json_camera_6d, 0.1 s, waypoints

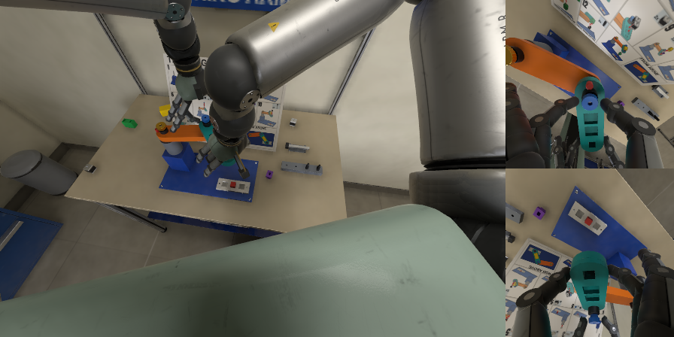R -76 -40 523, -18 22 96, -85 45 -26, 51, tips 0 -36 145, 23 78 145, 0 33 146, -23 78 145. L -149 -162 550, 1 50 87, 91 -37 20, 31, tips 0 25 145, 23 -102 130, 0 -24 146, -23 -100 131. Base. Camera 1482, 0 -50 -86
{"right": {"position": [-0.076, -0.040, 0.523], "rotation": [0.491, 0.865, -0.105, -0.852, 0.452, -0.262], "gripper": 0.051, "thumb": [0.000, -0.036, 0.145], "index": [0.023, 0.078, 0.145], "middle": [0.000, 0.033, 0.146], "ring": [-0.023, 0.078, 0.145]}, "left": {"position": [-0.149, -0.162, 0.550], "rotation": [-0.417, -0.787, 0.455, 0.909, -0.365, 0.202], "gripper": 0.031, "thumb": [0.000, 0.025, 0.145], "index": [0.023, -0.102, 0.130], "middle": [0.000, -0.024, 0.146], "ring": [-0.023, -0.100, 0.131]}, "base": [0.000, 0.000, 0.000]}

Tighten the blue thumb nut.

{"right": {"position": [-0.075, -0.040, 0.523], "rotation": [0.490, 0.865, -0.106, -0.853, 0.451, -0.261], "gripper": 0.036, "thumb": [0.000, -0.024, 0.143], "index": [0.023, 0.078, 0.145], "middle": [0.000, 0.016, 0.142], "ring": [-0.023, 0.078, 0.145]}, "left": {"position": [-0.149, -0.162, 0.551], "rotation": [-0.888, -0.395, 0.234, 0.459, -0.770, 0.444], "gripper": 0.031, "thumb": [0.000, 0.026, 0.145], "index": [0.023, -0.102, 0.129], "middle": [0.000, -0.024, 0.146], "ring": [-0.023, -0.103, 0.129]}, "base": [0.000, 0.000, 0.001]}
